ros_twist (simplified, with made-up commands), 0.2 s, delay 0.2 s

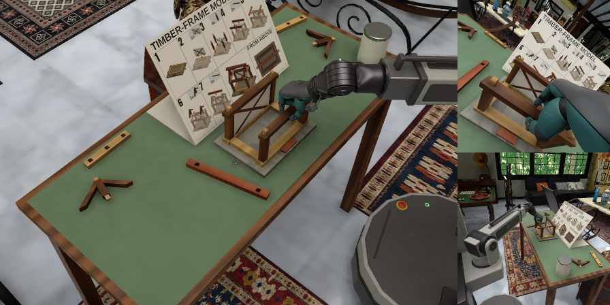R 620 285 143, 6 5 -100, 96 -28 4, 3, tips 14 33 120, 15 69 123, 7 33 70, -8 29 65, -17 31 57. Base. Camera 347 1245 1188, 27 -57 -78, -90 -43 0

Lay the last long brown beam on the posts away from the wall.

twist: {linear: {x: -0.004, y: -0.001, z: 0.010}, angular: {x: 0.00, y: 0.00, z: 0.00}}
gripper: {position: 0.016}
thumb: {thumb_x: 0.004, thumb_y: -0.068, thumb_z: 0.008}
index: {index_x: 0.000, index_y: 0.050, index_z: 0.001}
middle: {middle_x: 0.000, middle_y: 0.010, middle_z: 0.026}
ring: {ring_x: -0.004, ring_y: -0.002, ring_z: 0.035}
little: {little_x: 0.000, little_y: 0.000, little_z: 0.000}
cmd_vel: {linear: {x: 0.000, y: 0.000}, angular: {z: 0.00}}
